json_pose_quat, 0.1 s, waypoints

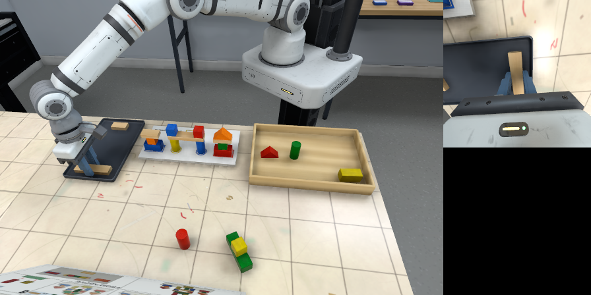R 782 -89 19, 0 -1 -100, 79 61 -1, 24. Base. Camera 847 526 566, -47 -53 -71, -72 70 -4
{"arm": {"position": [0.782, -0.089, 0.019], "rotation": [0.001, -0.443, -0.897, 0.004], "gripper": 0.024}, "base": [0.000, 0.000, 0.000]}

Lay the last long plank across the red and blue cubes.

{"arm": {"position": [0.782, -0.089, 0.049], "rotation": [0.002, -0.441, -0.898, 0.002], "gripper": 0.000}, "base": [0.000, 0.000, -0.001]}
